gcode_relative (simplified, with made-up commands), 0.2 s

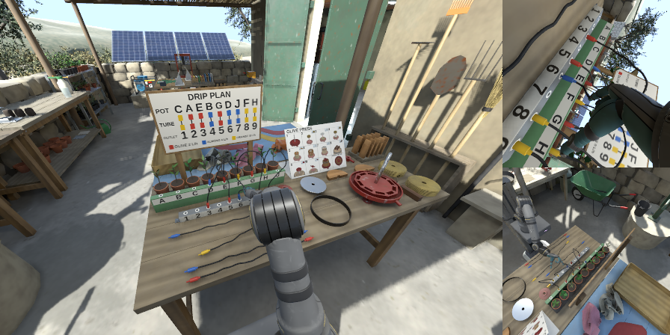R 603 -97 962, 79 -47 -39, 54 84 8, 61, tips 13 -11 103, 12 89 103, 5 37 62. Base. Head -20 34. Camera 22 129 1513, 78 -28 -57, -34 -94 0

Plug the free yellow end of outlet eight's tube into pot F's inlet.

G91 G1 X3.4 Y-1.4 Z-1.0 A-2.2 B-2.4 C4.9 S61.3
